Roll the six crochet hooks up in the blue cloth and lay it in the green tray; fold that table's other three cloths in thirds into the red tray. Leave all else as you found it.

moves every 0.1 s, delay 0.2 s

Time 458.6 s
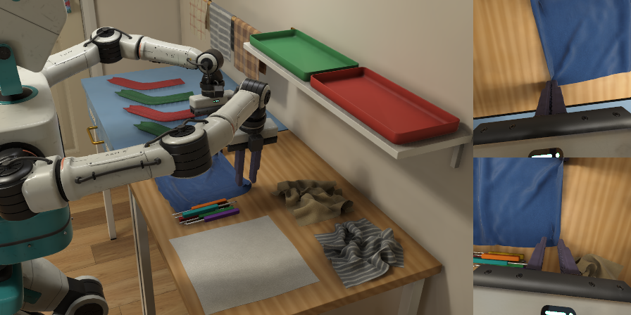C530 R508687544494599514592500540027e479622466 L487693590506599486408500460002e410620615

R499491496499506500500 L500499500499500499500
R497495494497512500507 L500499500497500498500
R495498491497514500500e500491494 L500500500497500498500
R494498490497514500500 L500500500497500499500
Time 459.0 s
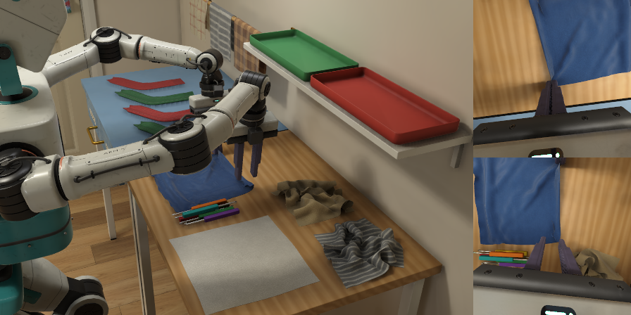C530 R507683542495599513595501531034e479619465 L487693590508598484409501460002e409621616

R493498489497514500500 L500499500496500499500
R492498488497515501504 L500500500496500499500
R491498488497515501500 L500501500497500499500
R491499487497514500500 L500500500497500499500
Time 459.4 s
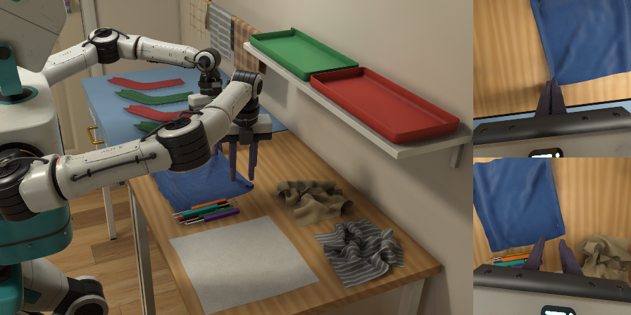C530 R504682537498600509600501509038e479616460 L487693590509597479408500460002e407622618

R490499487497514500500 L500499500497500498500
R490498487497514501504 L500499500497500498500
R490498488497514501500 L500500500496500499500
R491499488496514500500 L500500500496500499500
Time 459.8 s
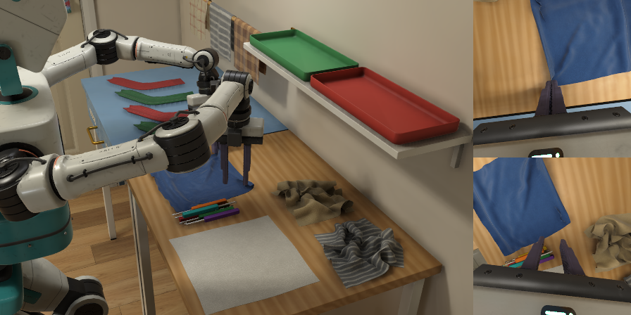C530 R500682531499600505599501487042e479613456 L487693590512596475408501460002e405623619

R491499488496514500500 L500500500497500499500
R491499489497514500504 L500500500497500499500
R492500490498514501500 L500500500497500498500
R492501491499514501500 L500500500497500498500
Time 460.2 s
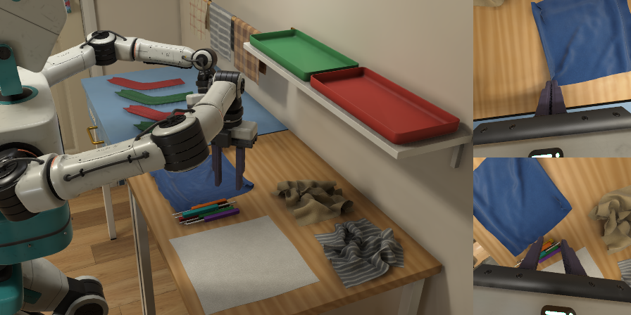C530 R496681526500600500594500465046e478611453 L487693590513594470409500460002e404625621

R492502491500514500500 L500500500497500499500
R492503491500514500500 L500500500496500499500
R492503491500514500500e498495490 L500500500496500499500
R491503492500513500504 L500500500497500498500
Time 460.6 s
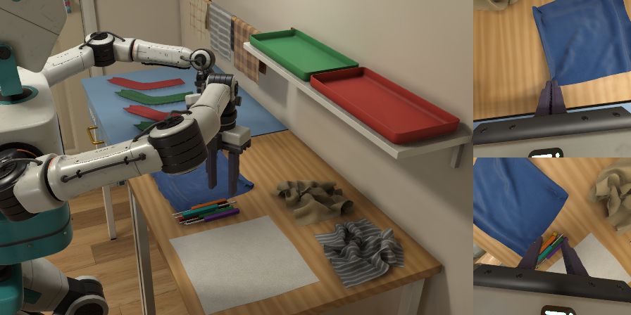C530 R493682522500600500584500445046e478610448 L487693590516592465408500460002e402626622

R491503492500513500500 L500499500497500498500
R491504491500514501505 L500500501497500499500
R492503492500514501500 L500500500497500499500
R493502493500513500500 L500500500497500499500
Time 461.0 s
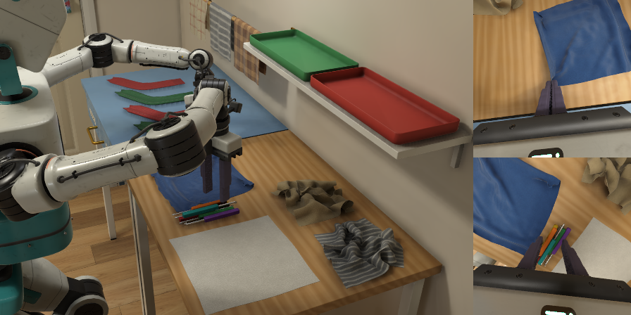C530 R489684518500600500570500429051e477609444 L487692590518590460408500460002e400628624

R493502494500513500500 L500500500498500499500
R494503494500514500500
R495503494499514500500
R496502496499512500503
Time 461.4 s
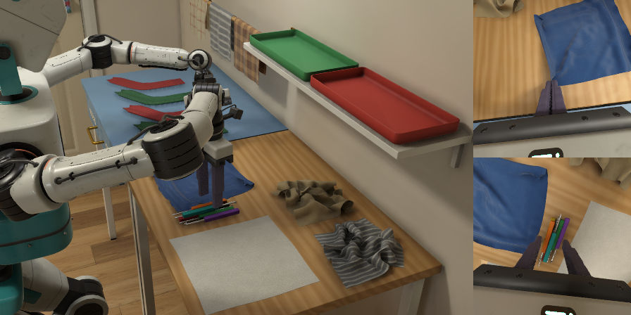C530 R486685515500600500554500416051e477608441 L487692590519589458408500460002e399629624

R498501498500507500500
R499500499
hold
hold
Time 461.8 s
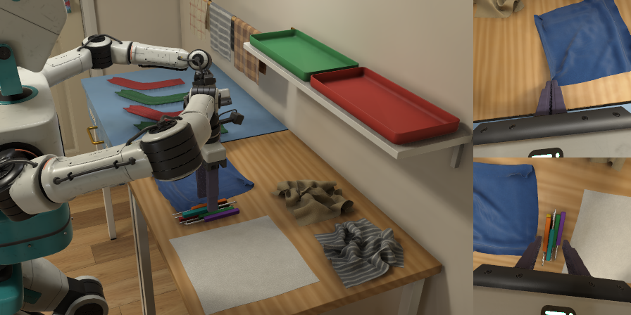C530 R485685514500600500543500410051e477608440 L487692590519589458408501460002e399629624

hold
hold
hold
hold
hold
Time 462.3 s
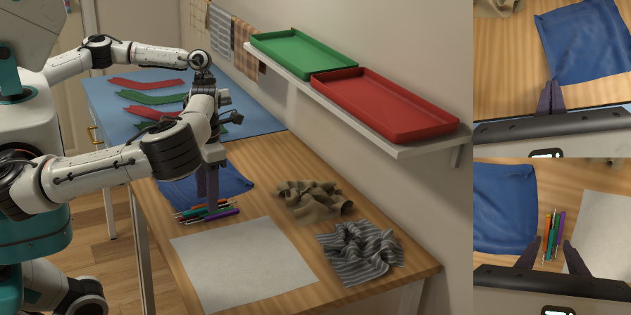C530 R485685514500600500544500410054e477607440 L487692590519589458408501460002e399629624

R500503500
R500507500
R500509500
R500510500
R500511500
R500510500
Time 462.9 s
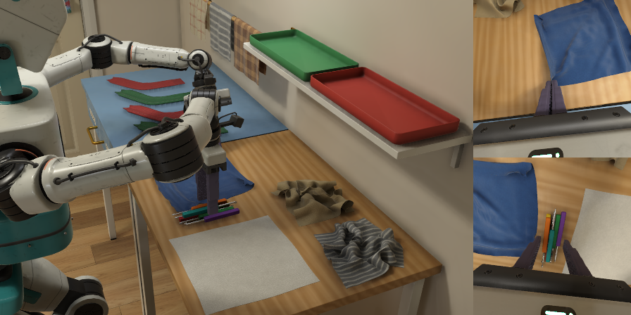C530 R485688514500600500544499410054e477609440 L487692590519589458408501460002e399629624

R500508500500501500500
R500506500
R500505500
R500504501
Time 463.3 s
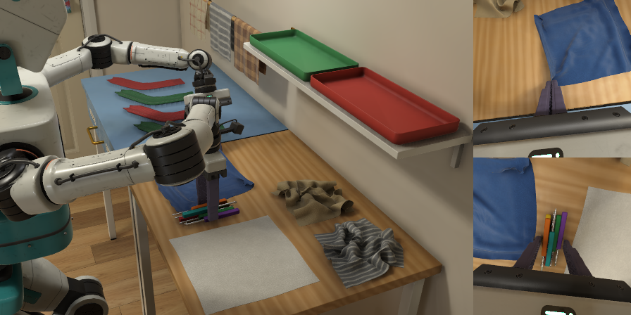C530 R485692514500600499543499410054e478611441 L487692590519589458408501460002e399629624

hold
hold
R500500500500500500495
hold
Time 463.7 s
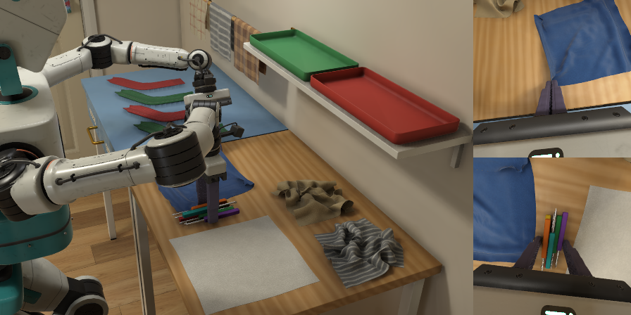C530 R485694514500600499543499410054e478611441 L487692590519589458408501460002e399629624

hold
hold
R500500500500500500496
Re499497500
R500500500500500500495
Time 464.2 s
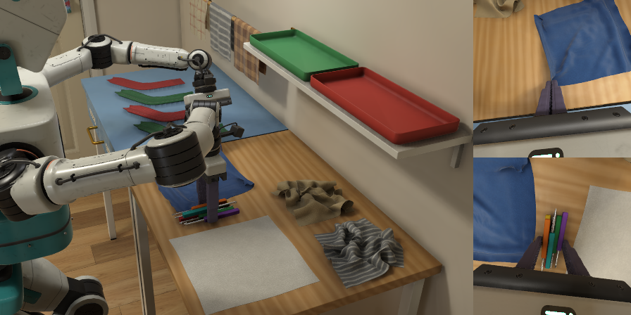C530 R485694514500600499543499410047e478611441 L487692590519589458408501460002e399629624

hold
hold
R500500500500500500493
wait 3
R500500499500500500504
hold
R500500500
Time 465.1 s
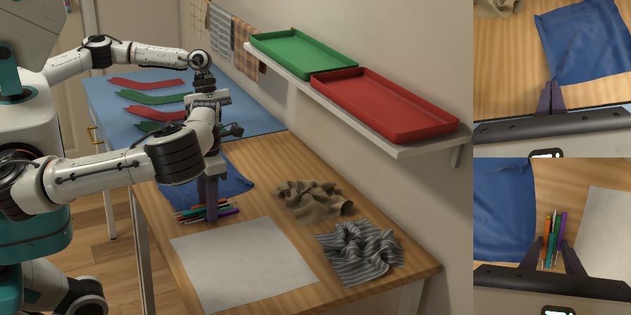C530 R485694514500600500543500410044e478611441 L487692590519589458408501460002e399629624

hold
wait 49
R500498500
R500497500
R500495500
